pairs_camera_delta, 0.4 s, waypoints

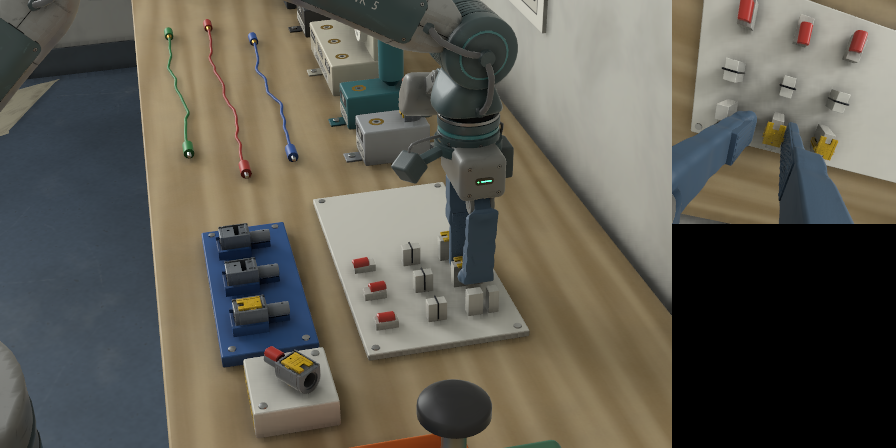R 142 35 1188, 4 86 51, -18 -50 85, 31. Base. Camera 681, -5 -86 -51

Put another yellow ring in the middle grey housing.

position x=+0 y=-1 z=+0 grip=-29 | base forward=+0 left=+0 turn_left=+0.0
